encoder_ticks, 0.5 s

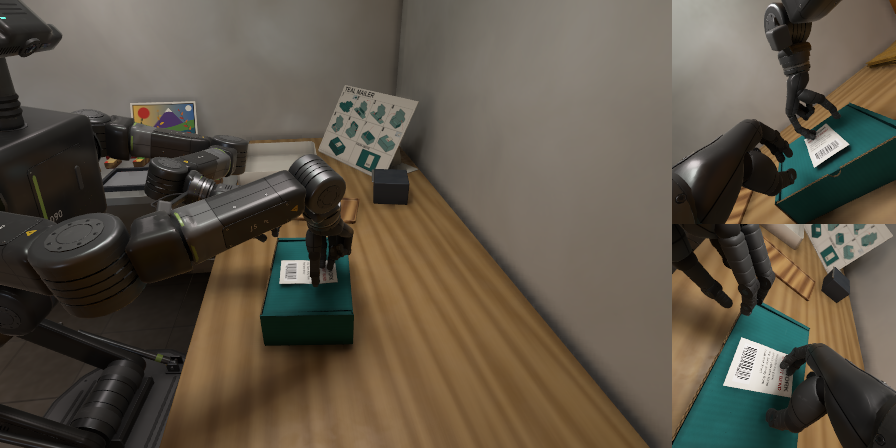R joints 99 22 -83 57 102 -77 -42, 627 -110 100, -5 -21 -98, 25 94 -22, 61, tips 15 9 124, 23 87 126, 6 84 126, -10 40 66, -21 39 59. L joints 85 13 -81 117 11 -106 84, 515 -30 140, 50 1 -87, -87 -1 -50, 15, tips 16 -32 125, 23 -62 126, 6 -62 125, -10 -40 66, -22 -39 59. Torso joints 188. Base. Camera 649 -673 539, 1 86 -51, 100 -2 -1
3178,2295,1101,2693,3210,1168,1576,61,15,9,124,23,87,126,6,84,126,-10,40,66,-21,39,59,3010,2196,1125,3381,2172,840,3009,15,16,-32,125,23,-62,126,6,-62,125,-10,-40,66,-22,-39,59,188,0,0,2048

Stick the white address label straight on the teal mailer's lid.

3174,2306,1094,2723,3202,1168,1594,63,15,9,124,23,86,126,6,89,127,-10,40,67,-21,39,59,3013,2232,1151,3398,2205,863,2987,21,15,-27,125,23,-67,126,6,-67,126,-10,-40,66,-21,-39,59,188,0,0,2048
